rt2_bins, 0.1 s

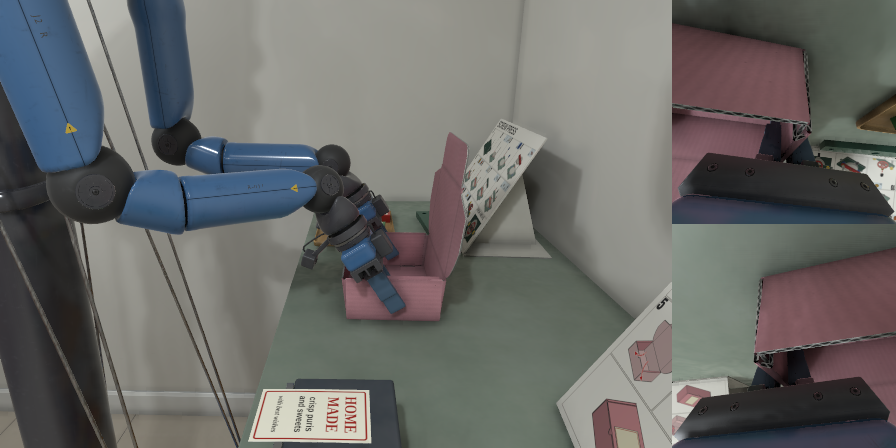R 509 -21 37, 54 -4 -84, 3 100 -3, 15. L 514 210 37, 54 1 -84, 2 100 2, 13. Base. Camera 459 -737 401, -6 95 -31, 100 6 -1

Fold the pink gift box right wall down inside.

0 128 128 128 129 128 128 232 128 128 128 128 128 128 238 128 128 128
